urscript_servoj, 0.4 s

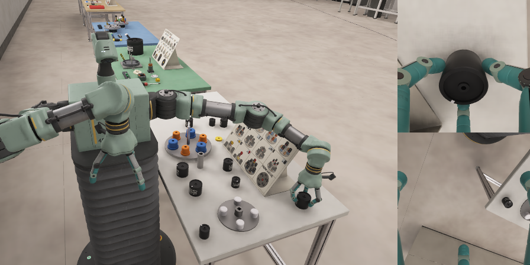R joints 109 15 -75 105 -113 129 139, 384 -10 321, 0 0 -100, 0 100 0, 142, tips 0 -82 147, 71 41 147, -71 41 147. L joints 84 71 -102 46 -106 91 -40, 423 700 35, 0 0 -100, 98 22 0, 53, tips 0 34 147, 30 -17 147, -30 -18 147. Torso joints 383. Base. Camera 1065 -73 866, -79 34 -52, 37 93 5
servoj([1.9091, 0.2595, -1.3125, 1.8354, -1.9694, 2.2597, 2.4265]) # right
rq_move(0) # right
set_thumb([0.000, -0.082, 0.147]) # right
set_index([0.071, 0.041, 0.147]) # right
set_middle([-0.071, 0.041, 0.147]) # right
servoj([1.4718, 1.2308, -1.7840, 0.7945, -1.8450, 1.5810, -0.7025]) # left
rq_move(160) # left
set_thumb([0.000, 0.034, 0.147]) # left
set_index([0.030, -0.017, 0.147]) # left
set_middle([-0.030, -0.018, 0.147]) # left
set_torso([0.383])
set_base([0.000, 0.000, 0.0000])

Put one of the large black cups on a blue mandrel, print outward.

servoj([1.9091, 0.2600, -1.3121, 1.8363, -1.9692, 2.2598, 2.4270]) # right
servoj([1.5724, 1.2542, -1.8036, 0.8362, -1.9203, 1.6715, -0.7153]) # left
rq_move(191) # left
set_thumb([0.000, 0.016, 0.141]) # left
set_index([0.009, -0.005, 0.138]) # left
set_middle([-0.009, -0.005, 0.138]) # left
set_base([0.000, 0.000, 0.0002])
